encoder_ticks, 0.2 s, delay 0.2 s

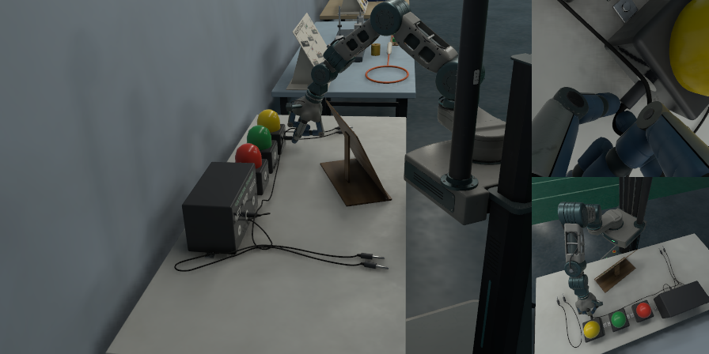R joints 9 -47 46 92 -3 17 65, 640 322 50, 30 30 -90, 88 -46 14, 1, tips 0 -14 159, -24 0 99, 0 6 152, -21 0 125. Torso joints 589. Base. Camera -1146 994 833, 86 -27 -44, -32 -94 -6
2148,1517,2572,3097,2011,2237,2791,1,0,-14,159,-24,0,99,0,6,152,-21,0,125,589,0,0,2048

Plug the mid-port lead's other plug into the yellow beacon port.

2148,1516,2571,3097,2011,2237,2792,0,0,13,144,-24,0,99,0,-5,145,-20,0,125,589,0,0,2048
